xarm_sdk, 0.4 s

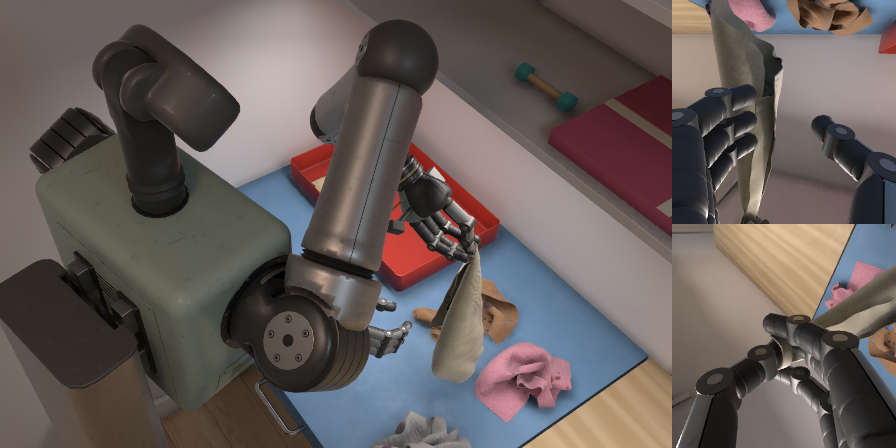R 483 -180 398, 15 -75 -65, -14 63 -76, 0, tips 0 -4 144, 23 -6 143, 0 10 150, -23 -6 143. L 423 -95 174, 83 -48 -27, 50 86 1, 45, tips 0 32 145, 23 -30 147, 0 -30 146, -23 -30 147. Base. Camera -284 -606 1349, 50 47 -73, 69 -73 1
right.set_servo_cartesian([483.0, -180.5, 397.8, -130.4, -0.4, -168.1])
right.set_gripper_position(0)
right.move_thumb(0.0, -4.2, 143.8)
right.move_index(23.0, -6.2, 143.5)
right.move_middle(0.0, 9.9, 150.1)
right.move_ring(-23.0, -6.4, 143.3)
left.set_servo_cartesian([422.7, -95.0, 173.6, 178.2, 74.5, 148.1])
left.set_gripper_position(301)
left.move_thumb(0.0, 32.2, 144.7)
left.move_index(23.0, -30.2, 146.8)
left.move_middle(0.0, -30.1, 146.5)
left.move_ring(-23.0, -29.7, 146.7)
base.move(0.0, 0.0, 0.0)

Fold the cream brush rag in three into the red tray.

right.set_servo_cartesian([483.1, -180.6, 397.7, -130.5, -0.4, -168.0])
right.set_gripper_position(2)
right.move_thumb(0.0, 8.6, 137.6)
right.move_index(23.0, -7.3, 142.9)
right.move_middle(0.0, -7.0, 142.9)
right.move_ring(-23.0, -6.1, 143.2)
left.set_servo_cartesian([448.9, -114.3, 164.5, 178.1, 74.5, 148.0])
left.set_gripper_position(238)
left.move_thumb(0.0, 27.3, 144.7)
left.move_index(23.0, -25.8, 146.8)
left.move_middle(0.0, -25.7, 146.5)
left.move_ring(-23.0, -25.4, 146.7)
